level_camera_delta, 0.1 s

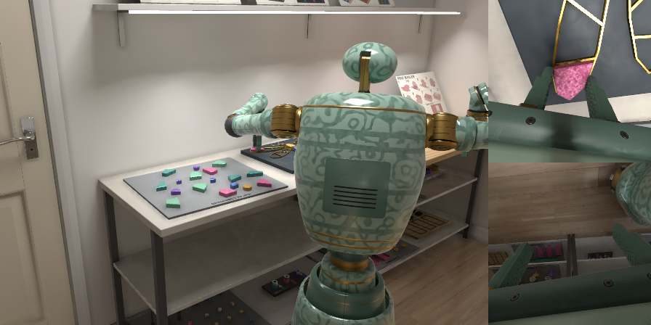R 840 485 1557, 0 100 0, -70 0 -71, 110. L 63 596 1963, 0 100 0, 27 0 -96, 44. Base. Camera 638, 0 32 95, 100 0 0

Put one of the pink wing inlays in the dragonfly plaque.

R500500500 L500500499500500500515
